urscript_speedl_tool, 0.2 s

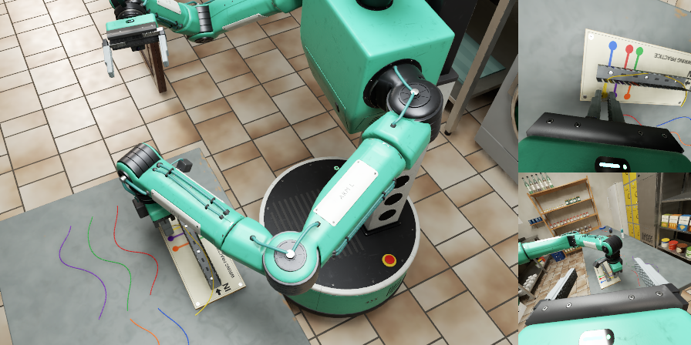R -257 801 886, 21 18 -96, -98 9 -20, 110. L -202 1069 634, 15 98 -12, 43 -17 -89, 13. Camera 1892, 1 80 60, 100 -1 0

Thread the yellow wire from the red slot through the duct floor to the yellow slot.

speedl(in_tool([0.000, 0.000, 0.000, 0.00, 0.00, 0.00]), a=5) # right
rq_move(0) # right
speedl(in_tool([0.002, 0.002, -0.024, 0.02, -0.03, 0.00]), a=5) # left
rq_move(225) # left
